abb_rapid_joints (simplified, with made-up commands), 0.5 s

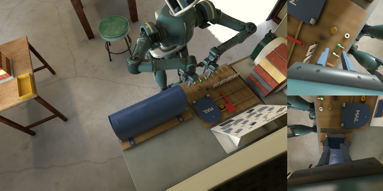R joints 110 40 -99 109 -72 87 -37, 415 -134 1043, -2 4 -100, 97 25 0, 33. L joints 70 47 -91 131 65 -77 10, 329 111 862, 10 -17 -98, -96 -26 -5, 40. Torso joints 391. Base. Camera 893 -570 2023, -47 13 -87, 42 90 -9
T_ROB_R: MoveAbsJ [110.3,40.2,-99.0,109.0,-72.2,87.1,-37.4], v10, fine, tool0;
T_ROB_R: g_MoveTo 32.7;
T_ROB_L: MoveAbsJ [69.9,47.0,-91.0,130.9,64.7,-76.9,9.9], v10, fine, tool0;
T_ROB_L: g_MoveTo 39.7;
Set_torso [391.0];
Set_base [0.0,0.0,0.0];

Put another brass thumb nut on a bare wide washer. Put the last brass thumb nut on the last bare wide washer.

T_ROB_R: MoveAbsJ [110.3,40.3,-99.0,109.1,-72.2,87.0,-37.4], v200, fine, tool0;
T_ROB_L: MoveAbsJ [69.9,47.0,-91.0,130.9,64.6,-77.0,10.0], v200, fine, tool0;
Set_base [35.7,69.0,0.1];
